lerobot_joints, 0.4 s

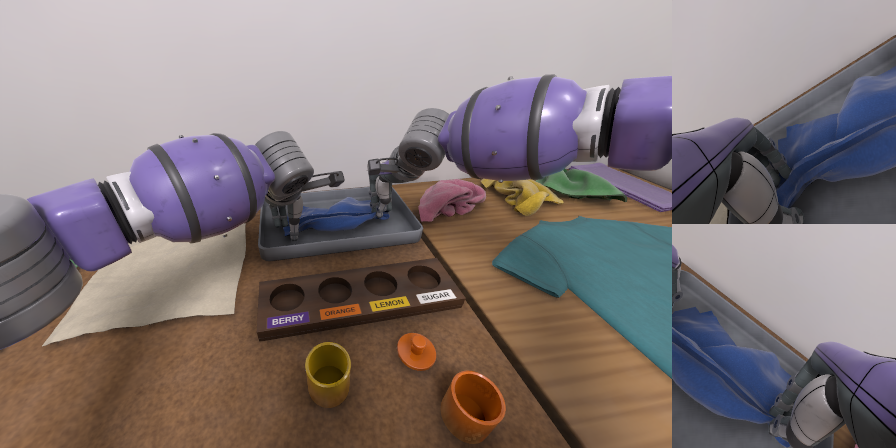R joints -34 141 56 82 79 -41 50, 696 -212 42, 5 0 -100, 100 5 5, 0, tips 16 35 124, 22 49 125, 7 46 123, -12 47 121. L joints 124 9 -90 68 51 -73 71, 694 -19 21, 3 1 -100, -99 -11 -4, 34, tips 15 -22 124, 21 -71 125, 4 -71 125, -12 -70 122. Torso joints 267. Base. Head -12 35. Camera 213 -18 366, 80 -16 -58, -20 -98 0
{"right_j1.pos": -33.5, "right_j2.pos": 141.0, "right_j3.pos": 56.0, "right_j4.pos": 81.9, "right_j5.pos": 78.6, "right_j6.pos": -41.4, "right_j7.pos": 49.7, "right_grip.pos": 0, "right_thumb_x.pos": 15.9, "right_thumb_y.pos": 35.2, "right_thumb_z.pos": 123.9, "right_index_x.pos": 21.7, "right_index_y.pos": 48.5, "right_index_z.pos": 125.1, "right_middle_x.pos": 7.2, "right_middle_y.pos": 46.2, "right_middle_z.pos": 123.4, "right_ring_x.pos": -12.4, "right_ring_y.pos": 47.4, "right_ring_z.pos": 121.2, "left_j1.pos": 123.6, "left_j2.pos": 9.2, "left_j3.pos": -90.3, "left_j4.pos": 67.5, "left_j5.pos": 51.5, "left_j6.pos": -73.1, "left_j7.pos": 70.6, "left_grip.pos": 35, "left_thumb_x.pos": 15.2, "left_thumb_y.pos": -22.0, "left_thumb_z.pos": 124.4, "left_index_x.pos": 20.8, "left_index_y.pos": -70.6, "left_index_z.pos": 125.3, "left_middle_x.pos": 3.7, "left_middle_y.pos": -70.8, "left_middle_z.pos": 125.2, "left_ring_x.pos": -12.1, "left_ring_y.pos": -70.4, "left_ring_z.pos": 121.6, "t1.pos": 267.4, "forward.pos": 0.0, "left.pos": 0.0, "turn_left.pos": 0.0, "pan.pos": -11.6, "tilt.pos": 35.4}

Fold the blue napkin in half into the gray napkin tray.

{"right_j1.pos": -33.5, "right_j2.pos": 141.0, "right_j3.pos": 56.0, "right_j4.pos": 81.8, "right_j5.pos": 78.7, "right_j6.pos": -41.4, "right_j7.pos": 49.7, "right_grip.pos": 0, "right_thumb_x.pos": 20.5, "right_thumb_y.pos": 72.0, "right_thumb_z.pos": 105.4, "right_index_x.pos": 17.6, "right_index_y.pos": 24.8, "right_index_z.pos": 112.7, "right_middle_x.pos": 5.3, "right_middle_y.pos": 38.6, "right_middle_z.pos": 119.1, "right_ring_x.pos": -12.4, "right_ring_y.pos": 47.4, "right_ring_z.pos": 121.2, "left_j1.pos": 123.6, "left_j2.pos": 9.2, "left_j3.pos": -90.3, "left_j4.pos": 67.5, "left_j5.pos": 51.4, "left_j6.pos": -73.0, "left_j7.pos": 70.6, "left_grip.pos": 20, "left_thumb_x.pos": 15.2, "left_thumb_y.pos": -29.2, "left_thumb_z.pos": 124.5, "left_index_x.pos": 20.7, "left_index_y.pos": -62.5, "left_index_z.pos": 125.3, "left_middle_x.pos": 3.7, "left_middle_y.pos": -62.5, "left_middle_z.pos": 125.2, "left_ring_x.pos": -12.1, "left_ring_y.pos": -62.2, "left_ring_z.pos": 121.6, "t1.pos": 267.3, "forward.pos": 0.0, "left.pos": 0.0, "turn_left.pos": 0.0, "pan.pos": -11.5, "tilt.pos": 35.5}
